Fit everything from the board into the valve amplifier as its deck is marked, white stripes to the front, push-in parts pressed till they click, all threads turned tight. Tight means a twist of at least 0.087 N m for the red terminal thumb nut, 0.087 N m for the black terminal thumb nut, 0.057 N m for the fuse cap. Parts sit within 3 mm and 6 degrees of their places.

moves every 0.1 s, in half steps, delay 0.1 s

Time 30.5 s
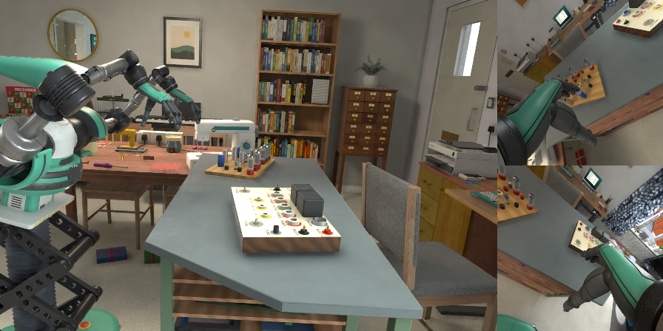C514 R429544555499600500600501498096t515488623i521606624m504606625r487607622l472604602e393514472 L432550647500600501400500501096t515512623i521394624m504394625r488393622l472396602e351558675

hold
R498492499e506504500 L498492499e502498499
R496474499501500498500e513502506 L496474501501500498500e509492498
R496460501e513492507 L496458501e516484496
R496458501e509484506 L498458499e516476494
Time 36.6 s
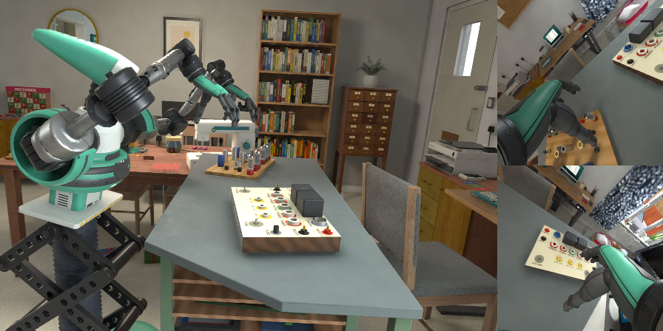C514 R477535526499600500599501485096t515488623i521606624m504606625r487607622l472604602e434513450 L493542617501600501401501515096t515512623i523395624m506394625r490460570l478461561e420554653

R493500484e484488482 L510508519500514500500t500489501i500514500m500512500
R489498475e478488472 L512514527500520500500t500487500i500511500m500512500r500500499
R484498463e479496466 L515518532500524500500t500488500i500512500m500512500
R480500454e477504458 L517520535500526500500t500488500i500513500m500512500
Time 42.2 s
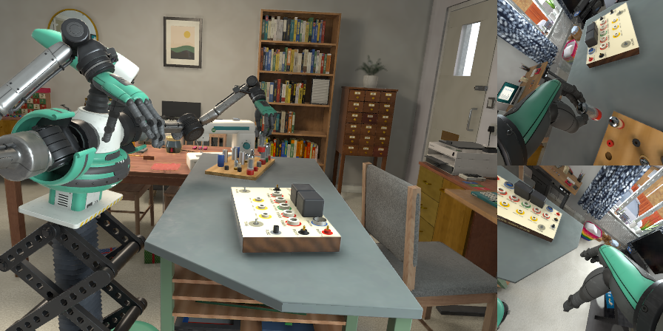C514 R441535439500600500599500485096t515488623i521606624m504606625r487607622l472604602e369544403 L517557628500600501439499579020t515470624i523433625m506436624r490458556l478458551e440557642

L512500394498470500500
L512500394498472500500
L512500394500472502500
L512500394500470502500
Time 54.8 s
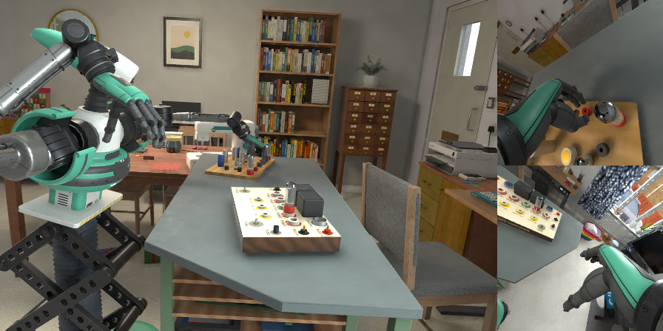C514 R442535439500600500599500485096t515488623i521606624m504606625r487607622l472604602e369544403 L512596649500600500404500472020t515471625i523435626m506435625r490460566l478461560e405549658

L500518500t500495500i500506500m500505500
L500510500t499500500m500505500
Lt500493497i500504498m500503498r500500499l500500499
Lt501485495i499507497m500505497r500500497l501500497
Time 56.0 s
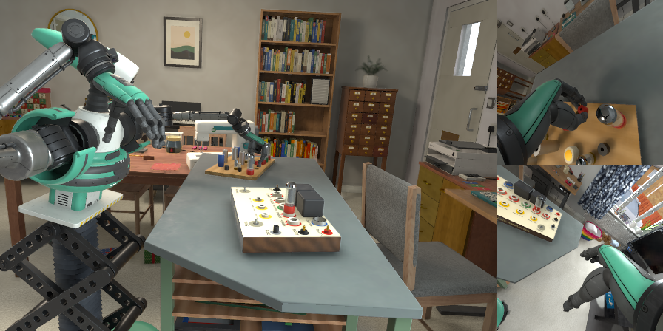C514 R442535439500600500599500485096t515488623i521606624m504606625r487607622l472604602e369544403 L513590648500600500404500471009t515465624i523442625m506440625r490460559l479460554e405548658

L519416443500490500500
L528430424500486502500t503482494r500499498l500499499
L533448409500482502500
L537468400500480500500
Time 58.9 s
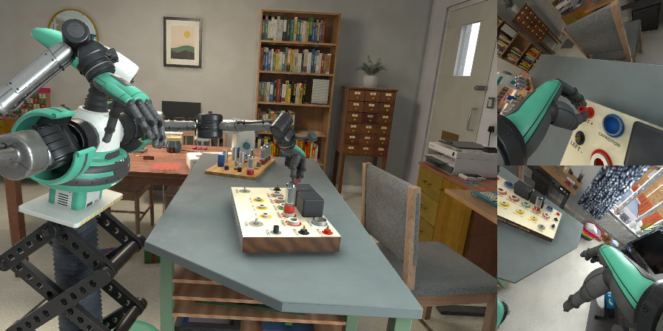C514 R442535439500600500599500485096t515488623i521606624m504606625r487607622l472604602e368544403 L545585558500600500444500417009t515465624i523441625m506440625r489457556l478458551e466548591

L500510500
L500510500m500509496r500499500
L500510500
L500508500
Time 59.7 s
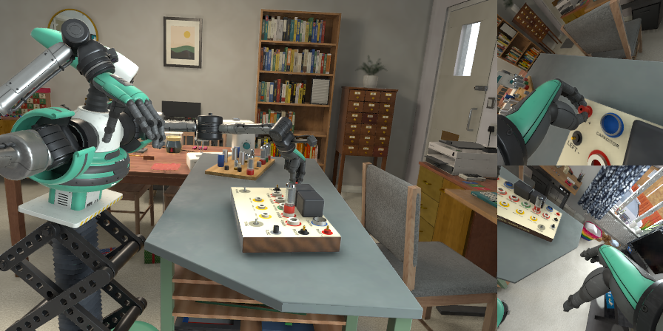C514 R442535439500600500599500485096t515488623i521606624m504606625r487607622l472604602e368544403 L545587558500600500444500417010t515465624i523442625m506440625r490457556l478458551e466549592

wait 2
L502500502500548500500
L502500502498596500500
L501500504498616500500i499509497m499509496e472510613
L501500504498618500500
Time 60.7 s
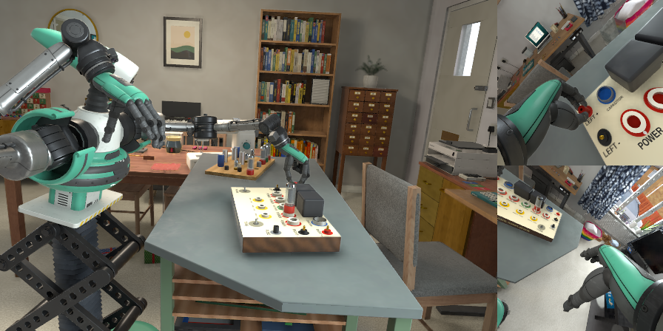C514 R441535439500600500599500485096t515488623i521606624m504606625r487607622l472604602e369544403 L545588558499600501402499520009t516466624i524442625m505441624r490457556l478458551e458553618

L504498499497604497500
L504498499498602498500
L505498497498590500500t500488496i499505498m500504498
L503498497496562499500t499498500i500501500m500501500
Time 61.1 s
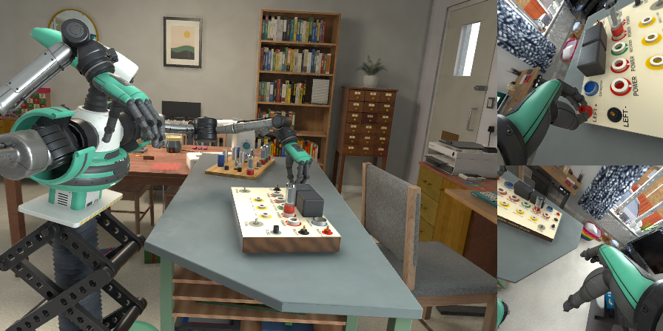C514 R441535439500600500599500485096t515488623i521606624m504606625r487607622l472604602e368544403 L545588558500600501443499582009t518466624i524442625m505442624r490457556l478458551e460555614

L503498497496534499500t499501500i500499500m500499500
L500498498498516498500t499501500i500498500m500498500
L500498498500504498500t499501499i500498500m500497500
L500500500500490500500t499501499i500497500m500496500
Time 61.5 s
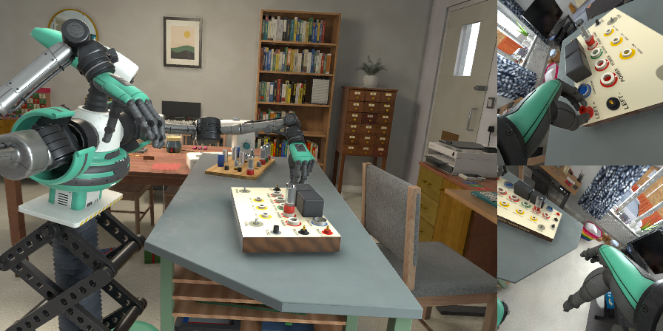C514 R442535439500600500599500485096t515488623i521606624m504606625r487607622l472604602e368544403 L545588558500600499471501596013t518470625i524441625m505441624r490457556l478458551e463554606

L502500500502470502500t499502499i500496500
L502500502502436502500i500497500e478504561
L498498502502410500500
L496500501500402500500
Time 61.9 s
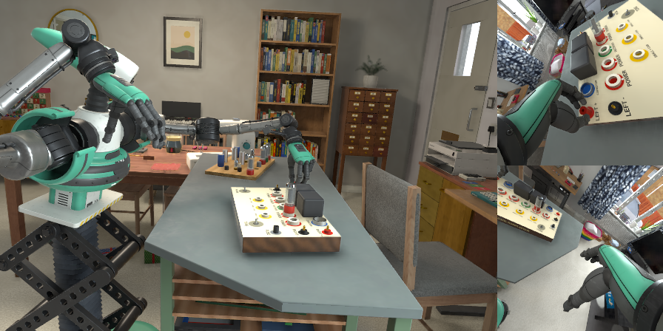C514 R442535439500600500599500485096t515488623i521606624m504606625r487607622l472604602e369544403 L546588558500600501449499586020t517472624i524437625m506438624r490457556l478458551e461555612

L496498499498400500500i500499500m500499501r500502503l500501503e486500527
L498500500500396502500t499500500m500498501r500501503
L500500498500390502500m501498501r500502506l501502506
L500500498500388500500t498499500i499499500r500500504l501501503
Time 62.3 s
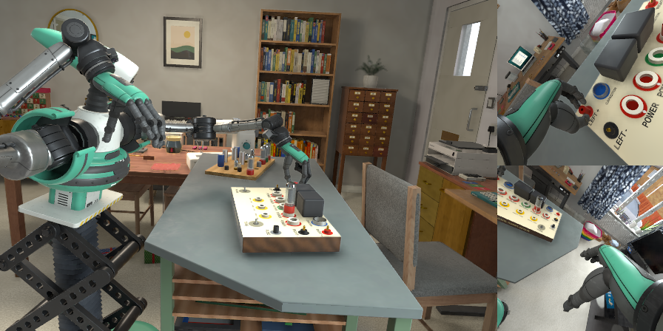C514 R441535439500600500599500485096t515488623i521606624m504606625r487607622l472604602e369544403 L545588558500600500404500529021t517472624i524436625m506437625r490458558l478459553e458554619

L500500500502388500500r500500502l500499503
L498500500502388502500r500500502l500500502e530482414
L498500498502390502500t500499500i500502500m500502500r500501504l501501503
L498498498503396503500t500496500i500505500m500505500
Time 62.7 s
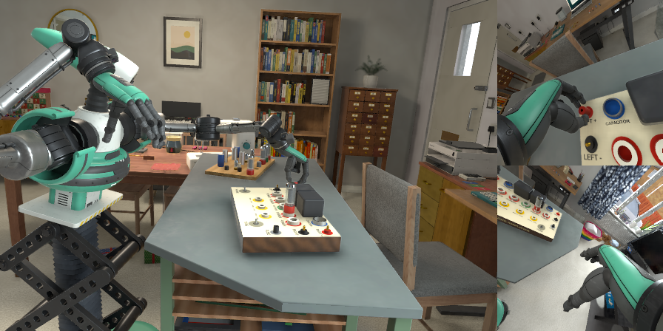C514 R442535439500600500599500485096t515488623i521606624m504606625r487607622l472604602e369544403 L545588558500600499413500450021t515471624i523435625m506435625r490459562l478460557e463552606

L497500497503404503500t500499500m500505500
L496500499502426502500t500501500i500505500m500505500
L496500499500462502500t500498499i500501499m500501499
L496502499500488502500t501490497i499504498m499505497r500500498l500500499
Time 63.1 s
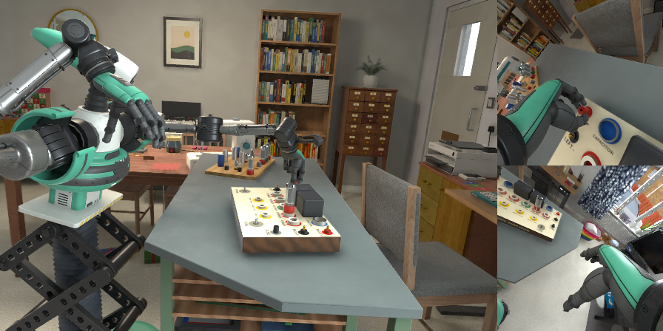C514 R442535439500600500599500485096t515488623i521606624m504606625r487607622l472604602e369544403 L545587558501600500463500407015t515470624i523440625m507439626r490459566l479461559e466549584

Lt502483495i499506497m499508496r500500497l501500497
L498500500t501488497i499505499m500507497
Lm500506498r500500497l501499497
L500500500500518500500r500500497
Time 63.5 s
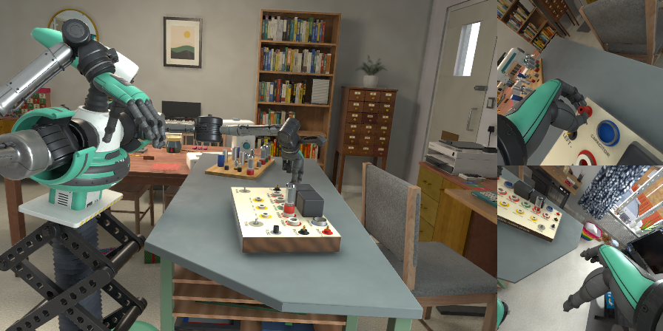C514 R442535439500600500599500485096t515488623i521606624m504606625r487607622l472604602e368544403 L545588558500600500468500405011t516466623i523441624m506440625r490460563l479461557e466549581

L500500500500554500500i499505498l500500498e499504578
L500500502500584500500m500507497r500500497l500500498
L500500502498600500500t501488496l500500498
L500500502498608500500t501486495i499506498m500508496r500499497l500499498
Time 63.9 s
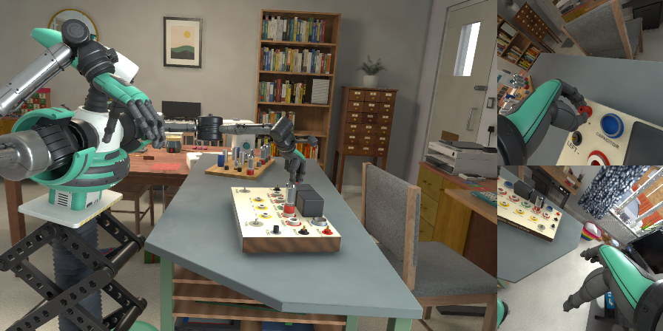C514 R442535439500600500599500485096t515488623i521606624m504606625r487607622l472604602e369544403 L545588558500600500438500422011t515467623i523442625m506440625r490460560l479460554e466550595

L500498502498610500500t501484494l500499498e470508598
L502498502498610500500i499507497r500499498
L502498500498610500500r500499499l500499499
L502498500498610498500
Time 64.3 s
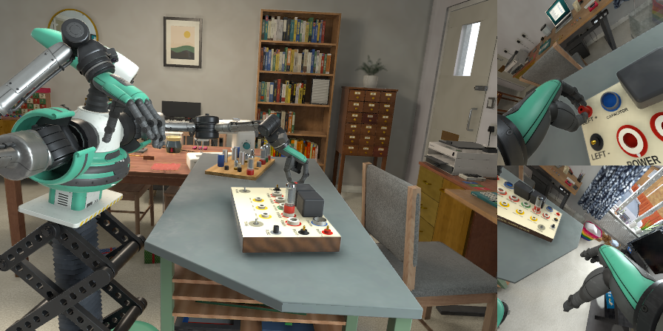C514 R442535439500600500599500485096t515488623i521606624m504606625r487607622l472604602e369544403 L545588558499600501400499490010t516466623i523442624m507440625r490459557l478459552e460552615

L504496501497608497500
L504496501496606499500t500484495i499506498r499499499e505506489
L504496499496604499500
L504496499496600499500t500487496i499505498m499506497
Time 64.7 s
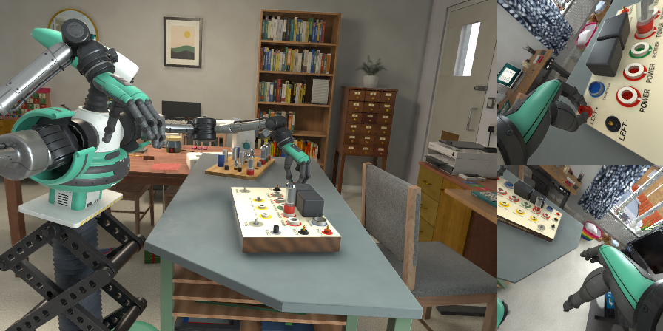C514 R441535439500600500599500485096t515488623i521606624m504606625r487607622l472604602e368544403 L545588558499600501423499564010t516467623i523442624m507440625r490458556l478459551e458555618

L504496499496576499500t500495498i500502499m500502499r501500500
L503496497497544497500t500500499i500499500m500499500
L503496497498520498500t499501500m500498500
L502496498500508500500t499501500i500498500m500497500
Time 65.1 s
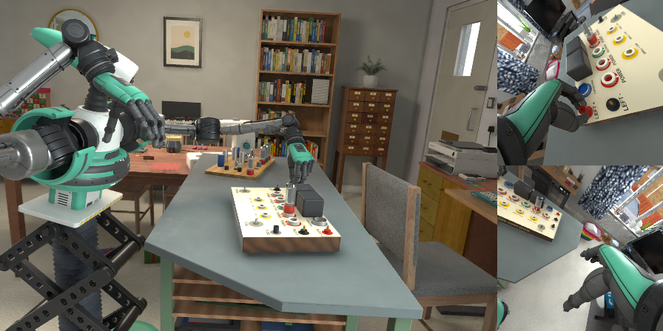C514 R442535439500600500599500485096t515488623i521606624m504606625r487607622l472604602e368544403 L545588558500600500468500595013t517469624i524441624m507440625r490458556l478459551e463554607

L502498500500496502500
L502500500500480502500
L500500500502448500500
L498498502502414500500t499498499e470504575
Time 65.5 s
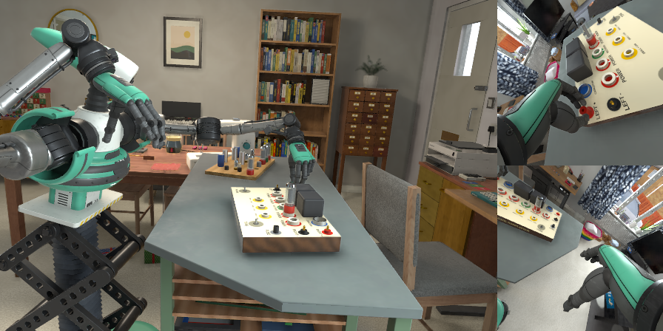C514 R442535439500600500599500485096t515488623i521606624m504606625r487607622l472604602e368544403 L546588558500600500465500594017t516471624i524439624m507438625r491458556l478458551e463554607

L498500502500400500500
L496500499498400500500
L497500497500396502500e496502507
L498500498500392502500
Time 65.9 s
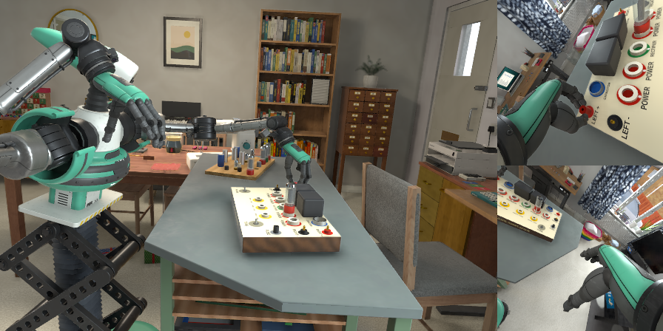C514 R441535439500600500599500485096t515488623i521606624m504606625r487607622l472604602e368544403 L545588559500600500415500552016t515470623i524439624m507437625r491458556l478458551e457554619

L500500498500390500500t501499500
L500498500502388500500t501500500
L498498498502388502500e531480417
L498500498502388502500t501501501i500497501m500499501r500501503l500501502
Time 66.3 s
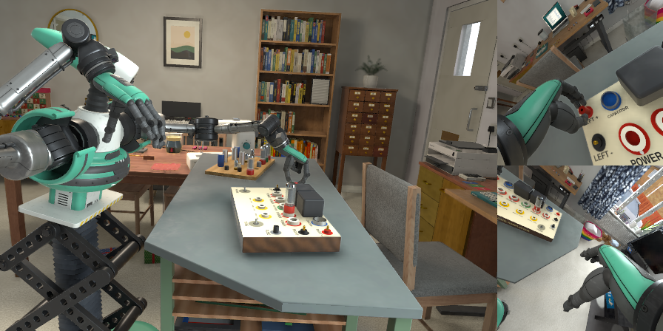C514 R442535439500600500599500485096t515488623i521606624m504606625r487607622l472604602e369544403 L545588558500600499403500475016t515470623i524439624m507437625r491458556l478458551e461554612

L500498498502392502500t500503501i500502501m500504501r499502510l501502508
L498500498502402502500i500502501l501502508
L497500497503416503500i500504501m500505500
L494500499502450502500t500497500i500500499m499501499
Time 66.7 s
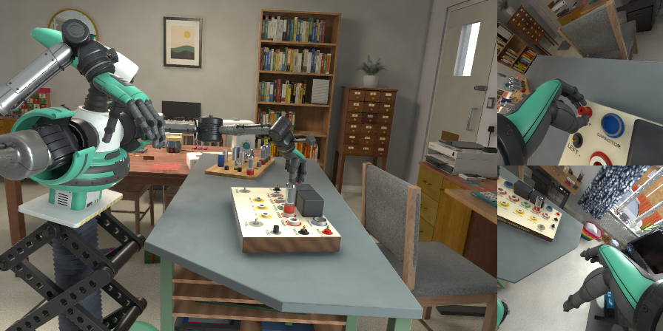C514 R442535439500600500599500485096t515488623i521606624m504606625r487607622l472604602e369544403 L545588558501600499448500415017t515472624i524440625m507440626r490460564l479461558e466551591

Lt501490498i499503498m499504497r500500499l500500499
L496500499t501483496i499505498m499508496r500500497l500500497
Lt502482494i499507497m500509495l501500497
L498498500502508502500t500490497i499505498m500506497r500500497e500494510
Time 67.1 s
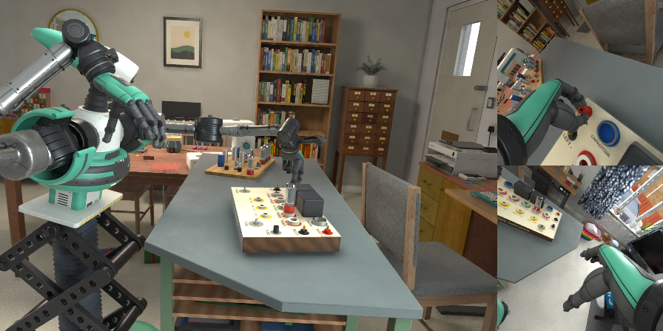C514 R442535439500600500599500485096t515488623i521606624m504606625r487607622l472604602e369544403 L545588558501600499468500405011t516467624i523441625m506440625r490460565l479461558e466550582

L500498500500542500500t500490497i499505498m500508497r500500497l501499498
L500498502500576500500l500500498
L500498502498598500500t501489497i499506499r500500497l500500498e486510616
L500498502498606500500t501486495i499506498m499509496l500500498
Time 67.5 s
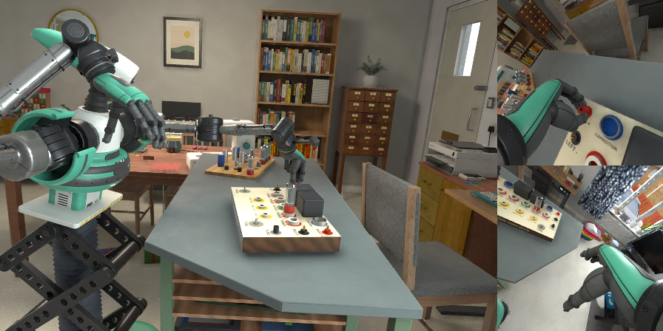C514 R442535439500600500599500485096t515488623i521606624m504606625r487607622l472604602e369544403 L545588558500600500442500419011t515467624i523442624m507440625r490460561l479460555e466551593

L500498500498608500500t501484495i499507498m499509496r500499497l500499498
L500498500498610500500t501483494l500499498e469510583
L500498500498610500500m500509496r500499498l500499498
L502498500498610500500r500499498
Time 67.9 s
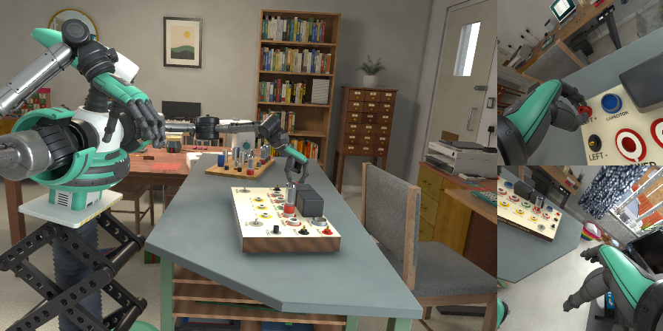C514 R442535439500600500599500485096t515488623i521606624m504606625r487607622l472604602e369544403 L545588558499600500401499484010t516467624i524443625m506441625r490459558l478460553e460553614

L502498500497608497500
L502496500497606497500
L504496499498604500500t500484494r500498499l500499499
L504496499498604500500t500484495r500499499
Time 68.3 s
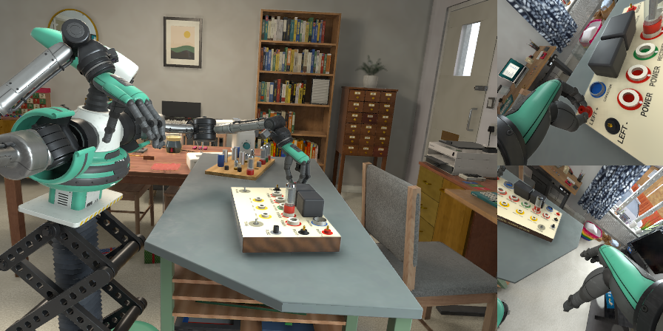C514 R442535439500600500599500485096t515488623i521606624m504606625r487607622l472604602e368544403 L545588558500600501420499560010t516467624i524442625m507441625r490458556l478459551e458556619

L502496498496584499500t500492498i499503499m500504499
L502496498496552499500t500499500i500499500m500499500r500501501l500501501
L502496498498526500500t499500500m500498500r500501501
L502498498500512500500t499501500i500498500m500498500
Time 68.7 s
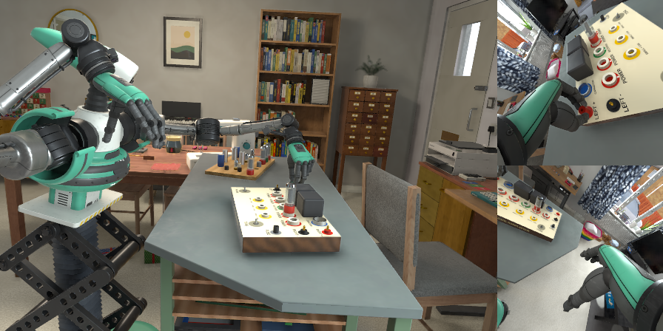C514 R442535439500600500599500485096t515488623i521606624m504606625r487607622l472604602e368544403 L545588558500600500466500594012t517469624i524442625m507441625r490458556l478458551e462555607

L500498498500500502500t499501499i500498500m500497500
L500498498500486502500t499501499i500497500m500497500
L500500500500458500500i500498500e485506550
L500500502502424500500
